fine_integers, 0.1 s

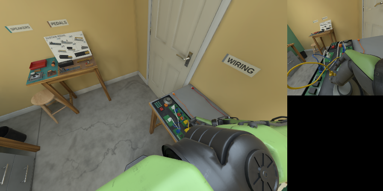R 170 -440 46, 2 74 -67, 100 -7 -4, 11, tips 16 28 124, 16 65 125, 7 44 70, -10 42 62. Base. Head -29 52. Camera 116 -36 720, 55 -30 -78, -48 -88 0
16979,-44039,4644,-17975,-16494,-7520,1130,1592,2825,12395,1554,6544,12513,665,4367,7039,-999,4169,6195,0,0,0,-4997,8994

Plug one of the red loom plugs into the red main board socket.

17045,-45504,6294,-17465,-16471,-7638,1202,1596,2818,12397,1556,6512,12507,666,4452,7171,-998,4069,6595,-3,0,-2,-4990,8991
